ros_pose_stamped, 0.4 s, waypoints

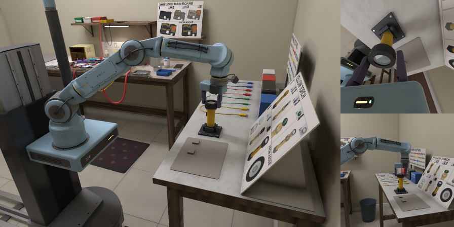R 707 168 136, 0 0 -100, 93 -36 0, 62. Base. Camera 849 -721 533, -33 84 -44, 94 35 -4
pose: {position: {x: 0.7070, y: 0.1676, z: 0.1364}, orientation: {x: -0.825, y: -0.566, z: -0.001, w: 0.001}}
gripper: {position: 0.0620}
base: {forward: 0.0000, left: 0.0000, turn_left: 0.000}

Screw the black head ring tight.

pose: {position: {x: 0.7054, y: 0.1935, z: 0.1368}, orientation: {x: -0.499, y: -0.867, z: -0.001, w: 0.001}}
base: {forward: -0.0001, left: 0.0000, turn_left: 0.000}
